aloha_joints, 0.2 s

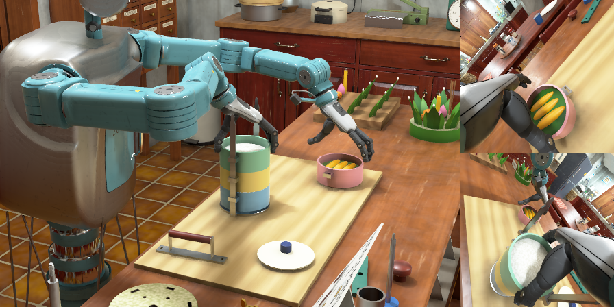R joints 104 22 -89 119 61 -80 78, 449 10 163, -7 3 -100, 92 39 -5, 96, tips 15 -15 120, 21 117 117, 4 116 120. L joints 90 36 -80 72 73 -58 14, 663 210 87, -7 3 -100, -92 39 8, 96, tips 15 35 107, 22 -128 109, 4 -129 109. Torso joints 241. Base. Camera 726 -1499 749, -19 91 -36, 98 20 0
[1.564, 0.632, -1.403, 1.255, 1.278, -1.017, 0.251, 1.00, 0.015, 0.035, 0.107, 0.022, -0.128, 0.109, 0.004, -0.129, 0.109, 1.815, 0.392, -1.548, 2.080, 1.073, -1.388, 1.357, 1.00, 0.015, -0.015, 0.120, 0.021, 0.117, 0.117, 0.004, 0.116, 0.120, 0.241, 0.000, 0.000, 0.000]

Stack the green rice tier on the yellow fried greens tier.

[1.522, 0.626, -1.408, 1.243, 1.250, -0.974, 0.252, 1.00, 0.015, 0.031, 0.111, 0.022, -0.123, 0.113, 0.004, -0.125, 0.112, 1.817, 0.391, -1.546, 2.077, 1.079, -1.389, 1.354, 1.00, 0.014, -0.017, 0.119, 0.021, 0.118, 0.115, 0.004, 0.118, 0.118, 0.241, 0.000, 0.000, 0.000]
